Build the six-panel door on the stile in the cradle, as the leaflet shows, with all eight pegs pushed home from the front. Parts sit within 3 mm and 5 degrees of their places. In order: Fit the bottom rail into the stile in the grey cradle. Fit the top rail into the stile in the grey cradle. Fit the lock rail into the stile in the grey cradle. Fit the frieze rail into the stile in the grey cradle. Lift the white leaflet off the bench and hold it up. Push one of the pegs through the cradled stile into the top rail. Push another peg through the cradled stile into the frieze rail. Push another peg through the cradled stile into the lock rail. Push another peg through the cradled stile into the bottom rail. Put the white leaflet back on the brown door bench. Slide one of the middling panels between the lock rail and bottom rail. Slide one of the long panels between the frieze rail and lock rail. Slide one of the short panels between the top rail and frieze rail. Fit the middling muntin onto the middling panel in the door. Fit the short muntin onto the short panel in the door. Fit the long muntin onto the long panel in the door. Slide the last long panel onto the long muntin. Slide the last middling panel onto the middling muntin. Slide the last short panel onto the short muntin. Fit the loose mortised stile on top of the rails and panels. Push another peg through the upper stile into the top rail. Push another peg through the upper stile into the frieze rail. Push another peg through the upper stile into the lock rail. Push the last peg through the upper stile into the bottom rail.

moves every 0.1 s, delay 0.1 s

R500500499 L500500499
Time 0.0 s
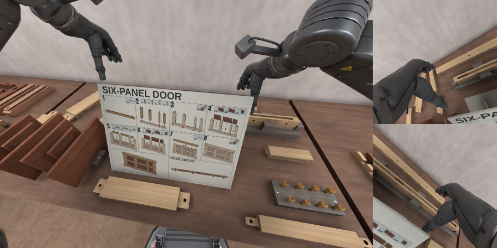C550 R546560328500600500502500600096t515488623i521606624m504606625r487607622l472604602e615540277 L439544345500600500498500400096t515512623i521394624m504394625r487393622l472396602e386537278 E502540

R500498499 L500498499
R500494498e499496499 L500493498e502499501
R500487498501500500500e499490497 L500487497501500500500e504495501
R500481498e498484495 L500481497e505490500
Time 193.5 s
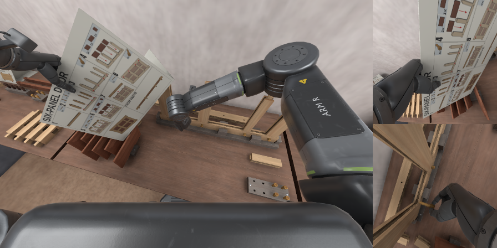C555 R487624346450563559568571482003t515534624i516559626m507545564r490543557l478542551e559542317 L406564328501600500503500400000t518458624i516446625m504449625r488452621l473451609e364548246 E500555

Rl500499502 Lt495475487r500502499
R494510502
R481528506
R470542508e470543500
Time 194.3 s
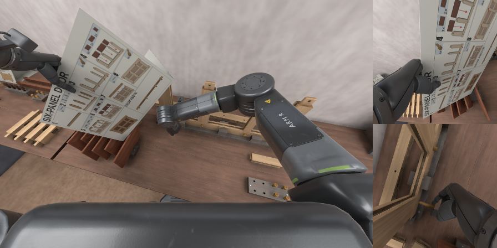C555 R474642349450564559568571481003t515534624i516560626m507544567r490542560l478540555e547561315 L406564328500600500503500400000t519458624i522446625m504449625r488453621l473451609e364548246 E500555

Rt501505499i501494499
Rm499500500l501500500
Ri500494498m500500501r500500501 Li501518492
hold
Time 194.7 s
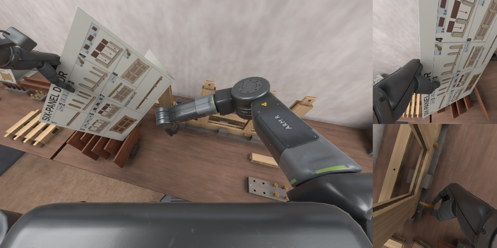C555 R474643350450563559568571482003t515534624i516559627m507544566r490542559l478541554e547562315 L406564328500600500503500400000t517458624i517446625m504449625r488452621l473451609e364548246 E500555

hold
R490514508e491522494 Lt494472487i492514494m500506497
R482526516e482540488
R486524512e486535488
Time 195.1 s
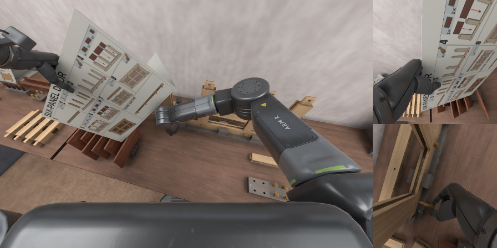C555 R473643350450563559568571482003t516534625i516559626m507544567r490542560l479540554e546565315 L406563328500600500503500400000t517461625i528448625m504449625r488451622l473451609e364548246 E500555

R495510505t500507498i501494498 Lt497473487i498517492m501508496r501504498
Ri501493498r500500499
Rt500506498i501495498
hold
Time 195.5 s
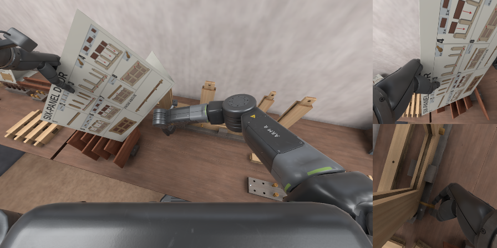C555 R468650354450563559568571482003t515534624i516559626m507544567r490542560l479540554e542574311 L406564328501600500503499400000t516459624i522446625m503449626r488451622l473451609e364548246 E500555

Rr499500501
Rt501505499 Lt498473487i498518491
hold
hold
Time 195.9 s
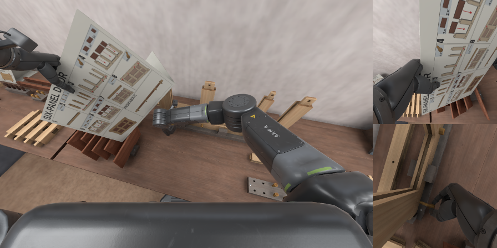C555 R468650354450563559568571482003t515534624i516559626m507544567r490542560l479540554e542574311 L406564328501600500503500400000t516459624i522446625m503449626r488451622l473451609e364548246 E500555

R501500502500499500500
R502500504499498501500e505505499
R503500504499498501500e506508499
R503501503e504508498
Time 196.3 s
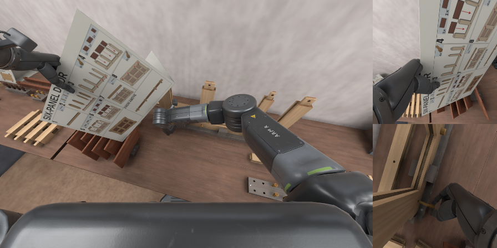C555 R468650355449563558568571483003t515534624i516559626m507544567r490542560l479540554e542575311 L406564328501600500503500400000t516459624i516446625m503449626r488451622l473451609e364548246 E500555

R502501503e502507498
R502500504e501506498
R502501502
hold
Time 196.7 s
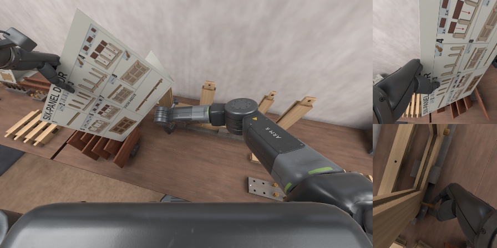C555 R469650356448564557568571483003t515534624i516559626m507544567r490542560l479540554e544578311 L406564328501600500503500400000t516459624i517446625m503449626r488451622l473451609e364548246 E500555

hold
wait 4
R502500505t500508498i501493499r500500499
R503500510i501492498m500500499l500500499e500505498
R504500513m500500498r500501498e500507497
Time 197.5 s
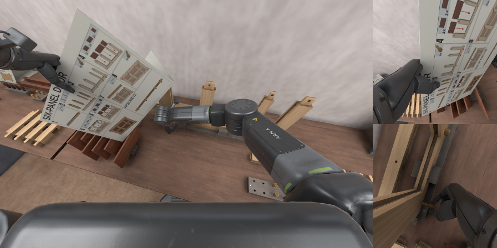C555 R469650357448564557568571483003t515534624i516559626m507544567r490541560l479540554e544578310 L406564328501600500503500400000t516459624i517446625m503449626r488451622l473451609e364548246 E500555

R505501513500499500500t500508497i501490497r500501498l500501498e501508497
R505501512i501492498e500505498
R504501510t501508498m500500499e500505498
R502500506
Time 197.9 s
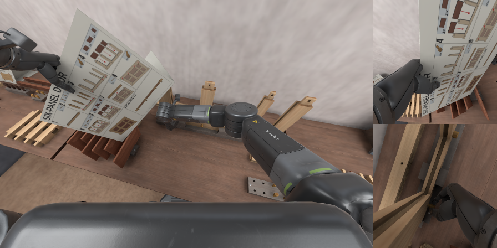C555 R470650362448564557568571483002t515534624i516559626m507544566r490542558l478541553e544581309 L406564328501600500503500400000t516459624i517446625m503449626r488451622l473451609e364548246 E500555

Lt499473487m501507497r500502499
Ri502490497r500500499
Rt501510497i502489496m500501499l500500499
Rt501511496i502487495m500501498r500501499
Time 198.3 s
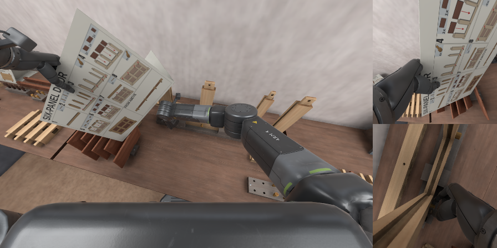C555 R471650364448564556568571483002t515535624i516559626m507544565r490542558l478541552e544581309 L406564328501600500503500400000t516459624i517446625m503449626r487451622l473451609e364548246 E500555

Rt501513496i502486495r500501499
Rt502514495i503485495
Rt502516494i503483494r500500499
hold
Rt502515495
hold
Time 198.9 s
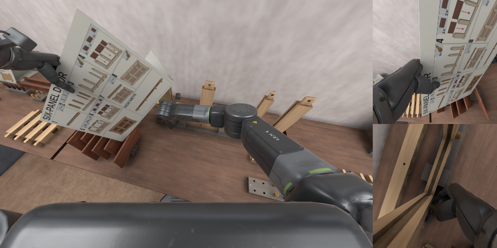C555 R471650364448564557568571483002t515535624i516559626m507545563r490543556l478541551e544581309 L406564328501600500503500400000t516459624i517446625m503449626r487451622l473451609e364548246 E500555

hold
R501501499e500503499
Rt501508498i501491498e500505498
Rt499500500i500501500
Rt500499500
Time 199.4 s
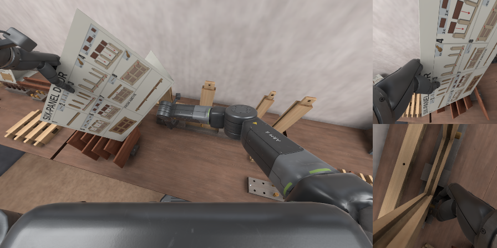C555 R471650364448564557568571483003t515535624i516559626m507545563r490543556l478541551e544582309 L406564328501600500503500400000t516459624i517446625m503449626r487451622l473451609e364548246 E500555

Rt500499500i500502500 Li503518491
Rt501498500i500502500
Rt500498500i499503500
Rt500495499i499504499m500498503r500499502l500499501 Li500517492m501506497
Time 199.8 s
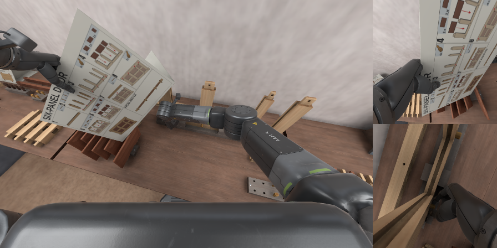C555 R471650364448564557568571483007t515532624i516562626m507545563r490543556l478541551e544582309 L406564328501600500503500400000t517459624i520446625m503449626r487451622l473451609e364548246 E500555

Rt500497500m500498505r500498506l501498505
Rm499499508r500499505
Rr500499503
Rm500500504r500500502l500500502
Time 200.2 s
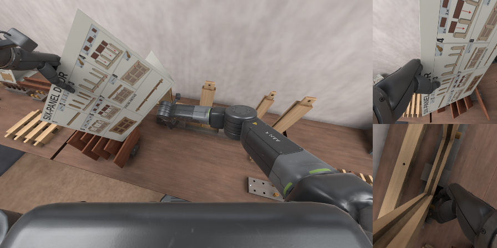C555 R471651364448564557568571483011t515529624i515566625m506543570r490541561l479539556e544582309 L406564328500600500503500400000t517459624i520446625m503449626r487451622l473451609e364548246 E500555

Ri500499500m500500502r500500502
Rm500500502r500500502l500500502
Rr500500502
Rm500501502r500500502l501500502
hold
Rr500499501
R502499498r500499501
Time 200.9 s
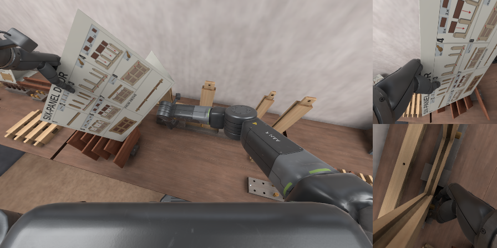C555 R471650364448564557568571483011t515529624i515565625m506543574r490541565l479539559e544582309 L406564328500600500503500400000t517459624i520446625m503449626r487451622l473451609e364548246 E500555

R505495488
R509491478
R514487467500501500500
R518483462499503501500
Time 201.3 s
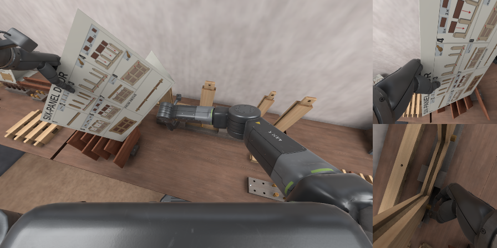C555 R472648360448564557568571483011t515529624i515565625m506544574r490540566l479539559e548582309 L406564328500600500503500400000t517459624i520446625m503449626r487451622l473451609e364548246 E500555

R526479464496508503500
R535475470494514505500
R541473477493517506500
R543473480492517506500
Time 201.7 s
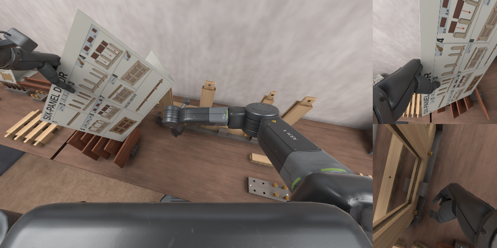C555 R483640346451564559563573473011t515529624i515565625m506544574r490540566l479539559e562581310 L406564328500600500503500400000t517459624i520446625m503449626r487451622l473451609e364548246 E500555

R543474483492517506500
R542474484492518505500
R540475486492518505500
R537477487492518505500
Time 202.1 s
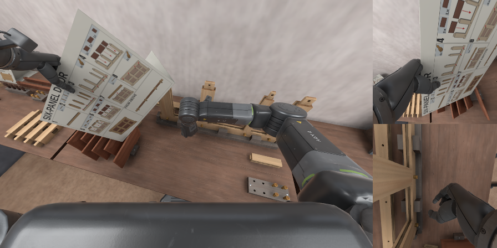C555 R498630340459567563550573455011t515529624i515565625m506544574r490540566l479539559e579579308 L406564328500600500503500400000t517459624i520446625m503449626r487451622l473451609e364548246 E500555

R536478487492518505500
R535479487492518505500
R533480488492517505500
R531481489492517505500
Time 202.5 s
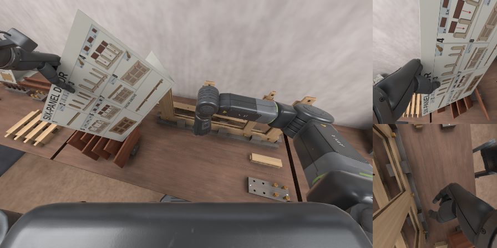C555 R515619334472572564529569434011t515529624i515565625m506544574r490540566l479539559e592576303 L406564328500600500503500400000t517459624i520446625m503449626r487451622l473451609e364548246 E500555

R530481488492518505500
R529482488493518505500
R528484488493518505500
R526485489492517504500
